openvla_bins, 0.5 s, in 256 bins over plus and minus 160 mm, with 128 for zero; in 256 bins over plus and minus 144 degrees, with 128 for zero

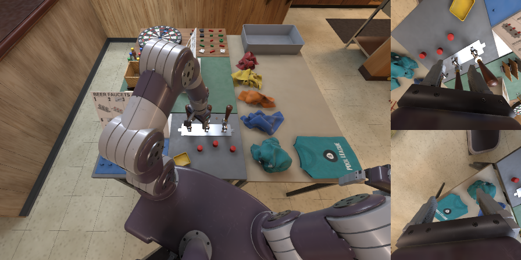R 553 196 535, 0 50 87, -91 -37 21, 94. L 20 -38 782, 4 42 91, -73 -60 31, 60. Base. Head 25 60. Camera 922, 0 -50 -87

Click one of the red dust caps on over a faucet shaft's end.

128 128 128 128 128 128 255 205 182 182 136 137 128 162 128 128 128 128 128
